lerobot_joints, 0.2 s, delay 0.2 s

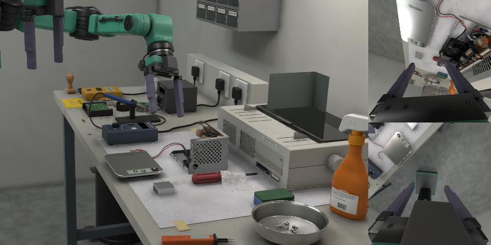R joints 118 28 -96 89 -66 98 -119, 390 -31 1105, 0 0 -100, 0 -100 0, 80. L joints 60 65 -58 102 89 -66 10, 553 237 953, 34 -41 -84, 41 87 -26, 80. Torso joints 753. Camera 1148 -1000 1327, -39 88 -28, 91 41 3
{"right_j1.pos": 117.9, "right_j2.pos": 28.4, "right_j3.pos": -95.7, "right_j4.pos": 88.6, "right_j5.pos": -65.6, "right_j6.pos": 98.1, "right_j7.pos": -119.2, "right_grip.pos": 100, "left_j1.pos": 60.2, "left_j2.pos": 65.1, "left_j3.pos": -57.5, "left_j4.pos": 102.3, "left_j5.pos": 89.2, "left_j6.pos": -66.4, "left_j7.pos": 10.0, "left_grip.pos": 100, "t1.pos": 753.4}

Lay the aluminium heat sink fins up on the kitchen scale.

{"right_j1.pos": 117.9, "right_j2.pos": 28.4, "right_j3.pos": -95.7, "right_j4.pos": 88.7, "right_j5.pos": -65.7, "right_j6.pos": 98.0, "right_j7.pos": -119.1, "right_grip.pos": 100, "left_j1.pos": 74.3, "left_j2.pos": 54.4, "left_j3.pos": -74.8, "left_j4.pos": 102.0, "left_j5.pos": 81.7, "left_j6.pos": -59.5, "left_j7.pos": 7.1, "left_grip.pos": 100, "t1.pos": 754.1}
